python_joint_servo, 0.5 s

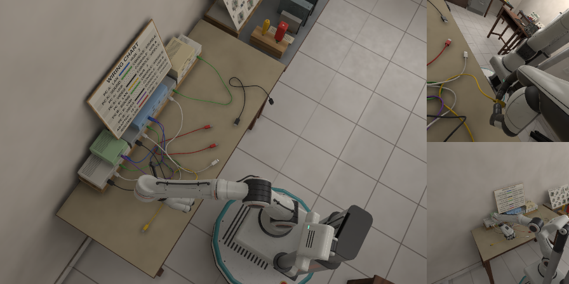R joints -27 21 86 -55 138 121, 467 180 79, 0 4 -100, -84 -54 -2, 0, tips 24 52 154, 27 81 156, 9 64 89, -14 61 80, -31 59 72. Torso joints 375. Base. Camera 233 501 1973, 13 -31 -94, -85 -52 6
arm.servo_j([-0.472, 0.371, 1.504, -0.955, 2.415, 2.113])
arm.gripper.move(0.000)
arm.move_thumb(0.024, 0.052, 0.154)
arm.move_index(0.027, 0.081, 0.156)
arm.move_middle(0.009, 0.064, 0.089)
arm.move_ring(-0.014, 0.061, 0.080)
arm.move_little(-0.031, 0.059, 0.072)
torso.move(0.375)
base.move(0.000, 0.000, 0.000)

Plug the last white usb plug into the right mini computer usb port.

arm.servo_j([-0.410, 0.185, 1.720, -1.118, 2.252, 1.813])
arm.move_thumb(0.026, 0.064, 0.148)
arm.move_index(0.029, 0.068, 0.149)
arm.move_middle(0.009, 0.063, 0.090)
arm.move_little(-0.030, 0.059, 0.072)
